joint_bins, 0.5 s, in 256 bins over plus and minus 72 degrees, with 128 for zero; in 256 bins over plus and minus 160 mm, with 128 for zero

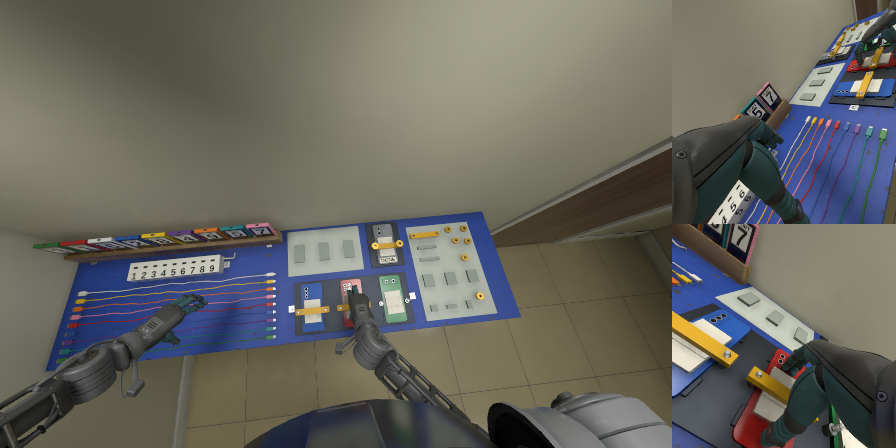R joints -38 12 -36 114 -44 -51 56, 221 -71 25, 0 1 -100, 100 -5 0, 86, tips 15 -4 124, 24 97 125, 6 97 126, -10 41 66. L joints 40 106 -100 125 -7 2 66, 252 414 155, 0 0 -100, -82 57 0, 96, tips 15 12 123, 21 -106 124, 4 -106 125, -13 -107 122. Torso joints 583. Base. Head -9 69. Camera 215 -8 864, 36 -5 -93, -15 -99 0

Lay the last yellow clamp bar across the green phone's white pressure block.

127 128 128 128 127 128 129 228 128 128 128 128 128 128 128 128 128 128 128 128 128 128 128 128 128 128 128 255 128 128 128 128 128 128 128 128 128 128 128 128 128 128 128 128 128 128
